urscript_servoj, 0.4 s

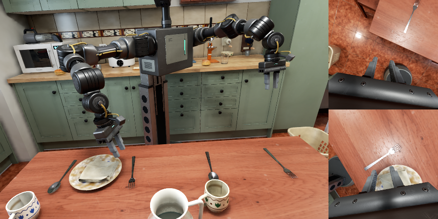R joints 88 92 -101 88 -65 10 -120, 372 -656 104, 22 15 -96, 47 -88 -3, 36. L joints 105 -15 -130 32 -67 40 -70, 698 23 244, 16 -5 -99, -57 -82 -5, 33. Torso joints 715. Camera 922 -953 535, -64 65 -41, 73 68 -5
servoj([1.5361, 1.6063, -1.7659, 1.5406, -1.1281, 0.1766, -2.1028]) # right
rq_move(171) # right
servoj([1.8368, -0.2704, -2.2757, 0.5604, -1.1738, 0.6996, -1.2262]) # left
rq_move(178) # left
set_torso([0.715])

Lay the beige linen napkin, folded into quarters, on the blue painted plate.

servoj([1.4137, 1.5806, -1.8458, 1.4842, -1.0791, 0.1833, -2.2582]) # right
servoj([1.8371, -0.2693, -2.2734, 0.5624, -1.1746, 0.6971, -1.2261]) # left
